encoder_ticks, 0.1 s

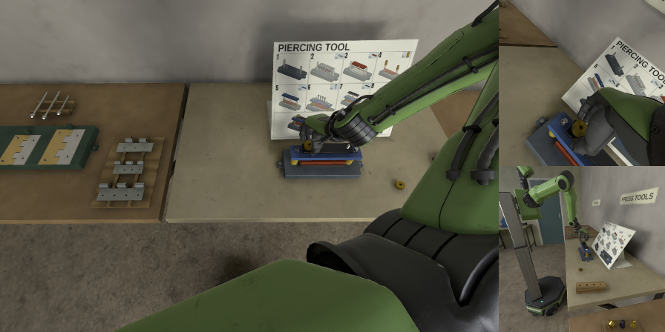R joints -56 123 123 -37 128, 430 -345 124, 0 0 -100, 99 -11 0, 40, tips 15 20 124, 24 74 125, 6 74 126, -10 41 63. Torso joints 798. Base. Camera 113 -25 687, 48 -19 -86, -37 -93 0
1412,3447,3442,1625,3503,40,15,20,124,24,74,125,6,74,126,-10,41,63,798,0,0,2048

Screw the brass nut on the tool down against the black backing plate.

1412,3447,3442,1625,3504,40,15,19,124,24,75,125,6,74,126,-10,40,65,798,0,0,2048
